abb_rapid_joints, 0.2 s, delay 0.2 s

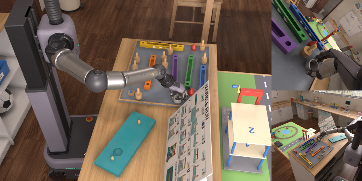R joints 98 53 68 86 -113 -48 52, 615 -244 851, 0 0 -100, 99 -11 0, 33, tips 15 16 105, 18 62 106, 3 61 107, -9 34 55. Torso joints 710. Base. Camera 422 -1283 1961, -1 70 -71, 100 -3 -3
MoveAbsJ [98.0,53.0,68.3,85.8,-113.4,-48.4,52.1], vmax, fine, tool0;
g_MoveTo 32.8;
Set_thumb [14.8,16.0,105.1];
Set_index [17.9,61.8,106.4];
Set_middle [2.8,61.0,106.8];
Set_ring [-8.6,34.3,55.5];
Set_torso [710.3];
Set_base [0.0,0.0,0.0];

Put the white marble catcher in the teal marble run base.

MoveAbsJ [101.8,53.6,69.0,86.7,-110.1,-51.8,49.6], vmax, fine, tool0;
g_MoveTo 18.3;
Set_thumb [15.0,36.8,100.1];
Set_index [16.9,53.9,104.7];
Set_middle [3.4,53.1,104.8];
Set_ring [-8.6,34.5,55.6];
Set_base [-0.2,0.3,0.0];
